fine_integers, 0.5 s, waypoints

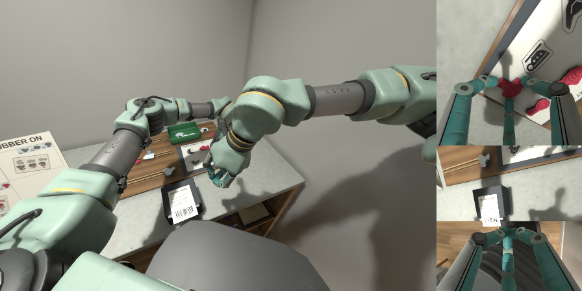R 336 97 200, -1 33 -94, 3 -94 -33, 0, tips 0 -9 147, 5 3 144, -8 1 146. L 604 142 29, 1 0 -100, -24 97 -1, 46, tips 0 32 147, 26 -15 146, -27 -16 147. Base. Camera 107 24 539, 71 21 -67, 28 -96 0
33589,9696,19986,-28063,-437,44,0,0,-880,14737,492,296,14444,-802,139,14619,60363,14178,2859,-3745,31124,-69,4645,0,3185,14652,2611,-1506,14642,-2725,-1618,14697,0,0,0

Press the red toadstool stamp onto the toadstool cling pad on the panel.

33614,9701,19977,-28068,-440,41,0,0,-460,14485,365,-5,14350,-234,102,14401,60295,14276,5420,-3751,31137,-70,3457,0,2878,14688,2365,-1394,14668,-2361,-1403,14642,-4,3,3
